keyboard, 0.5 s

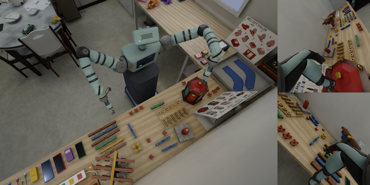R -278 1098 403, 0 100 0, 50 0 -86, 81, tips 13 -10 103, 18 89 104, 3 90 105. L 464 943 583, -1 100 -1, 34 2 94, 59, tips 12 -3 105, 18 -75 105, 4 -75 105. Base. Camera 2052, -4 90 44, 100 4 0

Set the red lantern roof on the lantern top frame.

L> r7
